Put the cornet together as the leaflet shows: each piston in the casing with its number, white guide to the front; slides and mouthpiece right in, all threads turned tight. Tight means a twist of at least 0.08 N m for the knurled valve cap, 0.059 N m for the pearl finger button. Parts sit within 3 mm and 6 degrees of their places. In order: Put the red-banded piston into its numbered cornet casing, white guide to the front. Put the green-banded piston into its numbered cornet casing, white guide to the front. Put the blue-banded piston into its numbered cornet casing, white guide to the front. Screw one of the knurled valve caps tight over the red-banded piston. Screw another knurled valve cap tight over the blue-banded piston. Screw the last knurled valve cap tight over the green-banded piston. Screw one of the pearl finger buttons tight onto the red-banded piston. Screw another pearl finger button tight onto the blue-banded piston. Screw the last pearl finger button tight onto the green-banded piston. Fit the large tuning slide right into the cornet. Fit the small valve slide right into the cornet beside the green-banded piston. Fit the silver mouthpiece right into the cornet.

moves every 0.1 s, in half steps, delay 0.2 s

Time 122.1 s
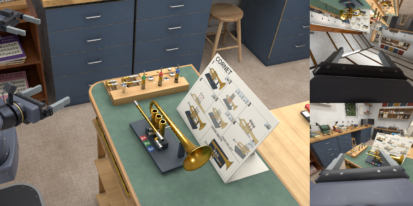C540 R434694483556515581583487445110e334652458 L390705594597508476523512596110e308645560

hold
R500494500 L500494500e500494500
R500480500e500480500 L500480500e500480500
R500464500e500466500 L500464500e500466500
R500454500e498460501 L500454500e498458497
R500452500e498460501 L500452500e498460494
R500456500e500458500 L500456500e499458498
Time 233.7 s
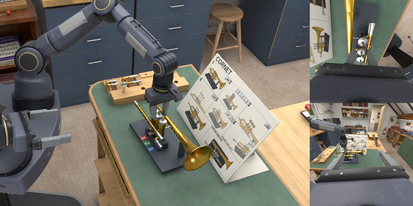C540 R451681436589515543545487412110e352639464 L518743517499600500419499442034e465665572

L500498500500486500500
L500498500500542500500e505512511
L500498500499586498500
L500498500499602498500
L500498500500606500500
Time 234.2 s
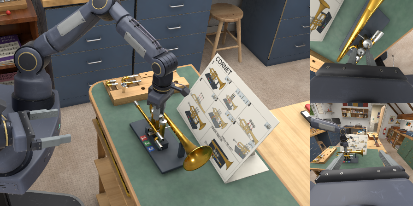C540 R451681436589515543545487412110e352639464 L517743517499600500442500418027e464663570

L500498500500604500500e511524517
L500498500498600501510
L498498501498566501507
L498498501499520498500
L498498501500462500500
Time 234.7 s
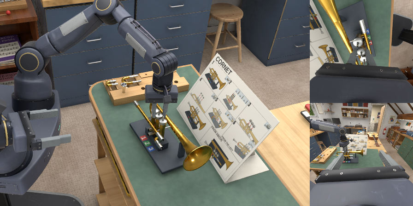C540 R451681436589515543545487412110e351640464 L518743517499600500400499500027e467668574

L498498501500416500500
L497498499500398500500
L497498499500394500500e493484488
L497498499500394500500
L498500501500398500483
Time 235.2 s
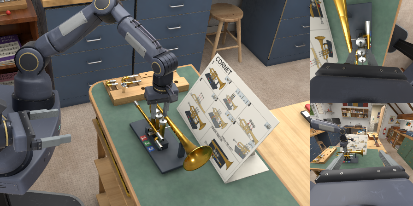C540 R451681436589515543545487412110e351640464 L518743517500600500409500459034e465665572

L497498499500438500500
L499498503500486500500
L499498503500542500500
L498498501499584498500e510518515
L498498501499602498500
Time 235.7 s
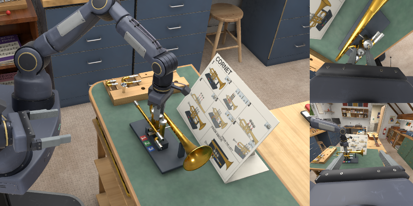C540 R451681436589515543545487412110e352639464 L518743517499600500453499412027e464662570

L498498501500606500500
L498498501500606500500
L498498501499600498510e510520515
L498498501500560500507
L498498501500518500500
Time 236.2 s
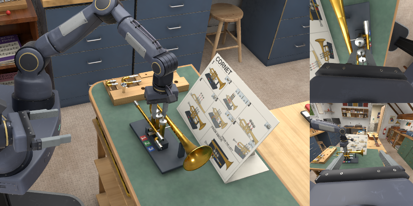C540 R451681436589515543545487412110e351640464 L518743517499600500401499484027e466667573

L497498499500462500500
L498498501500416500500
L499498498500396500500e493482488
L498498501500392500500
L498498501500390500500
